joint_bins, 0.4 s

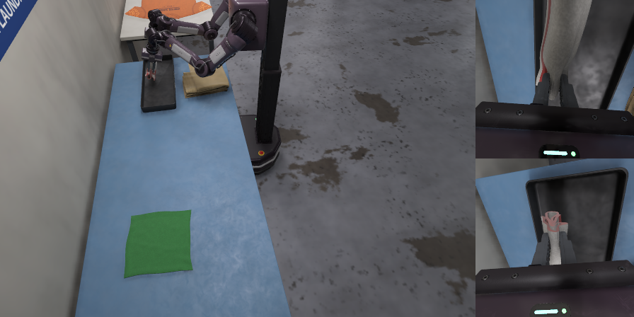R joints 36 2 -21 81 55 -102 -131, 631 -168 149, 29 3 -96, -95 -9 -29, 14. L joints 41 -4 -40 73 64 -102 70, 615 53 143, 29 3 -96, -95 -10 -29, 14. Torso joints 756. Base. Camera 177 1471 1105, -3 -60 -80, -100 5 0

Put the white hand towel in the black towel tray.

135 132 126 106 118 112 133 16 130 115 140 103 118 120 126 19 128 128 128 128
